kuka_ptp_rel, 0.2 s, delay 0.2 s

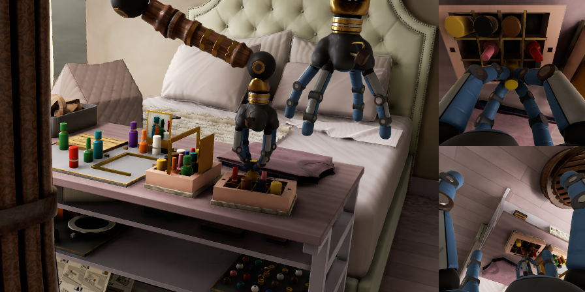R joints 103 71 -107 127 65 -89 -62, 414 -502 326, 0 0 -100, 0 100 0, 195, tips 0 -110 179, 109 0 179, 0 109 179, -109 0 179. L joints -2 56 -93 59 61 -70 45, 640 -150 101, 0 0 -100, -93 36 0, 17, tips 0 17 178, 19 0 179, 1 -19 178, -18 0 179. Torso joints 616. Base. Camera -594 -1002 553, 76 60 -26, 63 -77 6

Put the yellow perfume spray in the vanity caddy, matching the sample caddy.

L: PTP_REL {A1 0.19, A2 0.04, A3 -0.03, A4 0.39, A5 -0.07, A6 -0.18, A7 0.17}
L: GRIP(21.0)
L: SET_thumb({thumb_x 0.0, thumb_y 1.4, thumb_z 0.2})
L: SET_index({index_x 2.5, index_y 0.1, index_z 0.1})
L: SET_middle({middle_x 0.0, middle_y -2.8, middle_z 0.0})
L: SET_ring({ring_x -3.0, ring_y 0.2, ring_z 0.1})
